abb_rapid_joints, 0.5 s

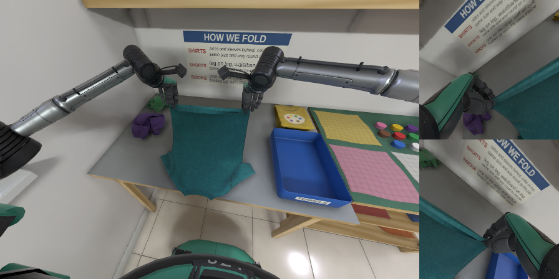R joints 102 30 -98 94 60 -70 70, 583 -51 233, 1 0 -100, 100 0 1, 0, tips 13 40 125, 21 53 126, 3 51 126, -12 47 122, -27 48 110. L joints 70 54 -59 101 53 -75 43, 582 235 230, 1 -1 -100, -100 -1 -1, 0, tips 16 -40 125, 21 -53 126, 5 -50 125, -12 -47 122, -27 -49 110. Torso joints 282. Base. Head 9 43. Camera 119 13 555, 66 11 -74, 15 -99 -1
T_ROB_R: MoveAbsJ [101.9,30.5,-97.9,93.8,60.3,-69.7,70.5], vmax, fine, tool0;
T_ROB_R: g_MoveTo 0.0;
T_ROB_R: Set_thumb [13.4,40.2,125.1];
T_ROB_R: Set_index [20.8,52.8,126.2];
T_ROB_R: Set_middle [3.2,51.4,125.7];
T_ROB_R: Set_ring [-12.4,46.6,122.0];
T_ROB_R: Set_little [-27.2,48.4,109.5];
T_ROB_L: MoveAbsJ [70.4,53.9,-58.8,100.9,53.0,-74.7,43.1], vmax, fine, tool0;
T_ROB_L: g_MoveTo 0.0;
T_ROB_L: Set_thumb [15.5,-40.2,124.6];
T_ROB_L: Set_index [21.3,-53.2,125.7];
T_ROB_L: Set_middle [4.9,-50.3,125.4];
T_ROB_L: Set_ring [-12.3,-46.5,122.1];
T_ROB_L: Set_little [-27.1,-49.0,109.6];
Set_torso [281.7];
Set_base [0.0,0.0,0.0];
Set_head [8.7,43.0];

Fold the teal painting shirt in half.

T_ROB_R: MoveAbsJ [101.9,31.1,-97.8,95.5,60.0,-70.3,71.3], vmax, fine, tool0;
T_ROB_R: Set_thumb [19.4,76.3,106.8];
T_ROB_R: Set_index [19.3,31.8,116.3];
T_ROB_R: Set_middle [4.7,41.1,120.2];
T_ROB_R: Set_ring [-12.4,47.4,121.9];
T_ROB_L: MoveAbsJ [69.9,54.9,-58.5,102.5,53.1,-75.0,43.8], vmax, fine, tool0;
T_ROB_L: Set_thumb [19.2,-73.2,107.4];
T_ROB_L: Set_index [19.4,-34.5,116.7];
T_ROB_L: Set_middle [5.0,-40.5,120.3];
T_ROB_L: Set_little [-27.2,-49.4,109.5];
Set_base [4.8,0.0,0.0];
Set_head [8.5,43.0];
